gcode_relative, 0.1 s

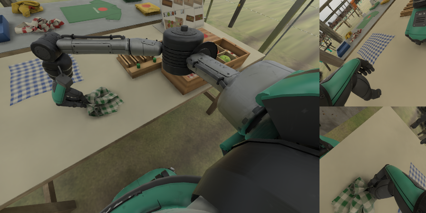R 503 43 47, 4 -41 -91, -6 91 -41, 0, tips 13 37 125, 21 49 125, 3 48 125, -12 47 122, -27 48 109. L 527 304 129, -1 0 -100, -95 31 1, 56, tips 15 -11 125, 21 -83 126, 4 -82 126, -12 -83 122, -28 -85 109. Base. Head -31 49. Camera 123 -41 455, 46 -35 -82, -52 -85 7

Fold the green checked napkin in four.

T1 G91 G1 X-0.1 Y0.6 Z-0.3
T2 G91 G1 X0.0 Y0.0 Z0.0 A0.0 B0.0 C0.0 S56.3
